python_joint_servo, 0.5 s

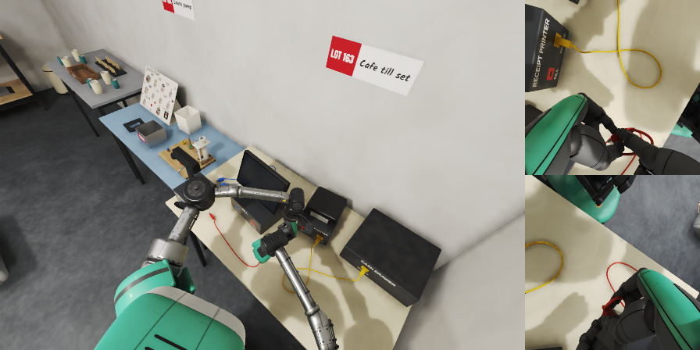R joints 103 -2 -80 85 87 -81 -98, 454 198 130, 65 30 -70, -75 14 -64, 3, tips 15 34 124, 16 59 125, 6 45 63, -10 42 57, -22 41 51. L joints 120 46 -106 87 -67 97 -152, 470 214 127, -77 9 -64, -62 19 77, 4, tips 16 -33 123, 16 -59 125, 6 -45 63, -10 -43 56, -22 -42 51. Torso joints 181. Base. Camera 201 -104 963, 36 57 -74, 85 -52 2
right.servo_j([1.790, -0.031, -1.397, 1.492, 1.517, -1.409, -1.704])
right.gripper.move(0.003)
right.move_thumb(0.015, 0.034, 0.124)
right.move_index(0.016, 0.059, 0.125)
right.move_middle(0.006, 0.045, 0.063)
right.move_ring(-0.010, 0.042, 0.057)
right.move_little(-0.022, 0.041, 0.051)
left.servo_j([2.099, 0.804, -1.855, 1.511, -1.162, 1.701, -2.659])
left.gripper.move(0.004)
left.move_thumb(0.016, -0.033, 0.123)
left.move_index(0.016, -0.059, 0.125)
left.move_middle(0.006, -0.045, 0.063)
left.move_ring(-0.010, -0.043, 0.056)
left.move_little(-0.022, -0.042, 0.051)
torso.move(0.181)
base.move(0.000, 0.000, 0.000)

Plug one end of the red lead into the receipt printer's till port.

right.servo_j([1.794, -0.029, -1.403, 1.490, 1.523, -1.392, -1.693])
right.gripper.move(0.000)
right.move_thumb(0.019, 0.067, 0.109)
right.move_index(0.022, 0.027, 0.109)
right.move_little(-0.021, 0.042, 0.051)
left.servo_j([2.124, 0.735, -1.825, 1.368, -1.196, 1.703, -2.684])
left.gripper.move(0.013)
left.move_thumb(0.015, -0.026, 0.125)
left.move_index(0.015, -0.068, 0.126)
left.move_middle(0.006, -0.042, 0.071)
left.move_ring(-0.010, -0.039, 0.063)
left.move_little(-0.021, -0.040, 0.057)
